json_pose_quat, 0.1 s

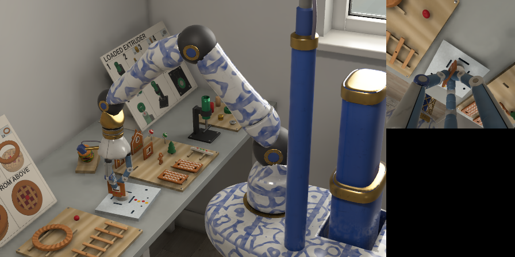R 502 106 73, 0 7 -100, 16 -98 -7, 2, tips 0 -11 147, 6 5 146, -6 5 146. Base. Camera -475 1357 1085, 44 -76 -48, -88 -48 -4
{"arm": {"position": [0.502, 0.106, 0.073], "rotation": [0.033, -0.996, -0.082, -0.002], "gripper": 0.002, "thumb": [0.000, -0.011, 0.147], "index": [0.006, 0.005, 0.146], "middle": [-0.006, 0.005, 0.146]}, "base": [0.000, 0.000, 0.000]}

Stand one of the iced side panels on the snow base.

{"arm": {"position": [0.500, 0.111, 0.061], "rotation": [0.037, -0.997, -0.073, 0.001], "gripper": 0.000, "thumb": [0.000, -0.001, 0.142], "index": [-0.004, -0.002, 0.140], "middle": [0.002, -0.002, 0.140]}}
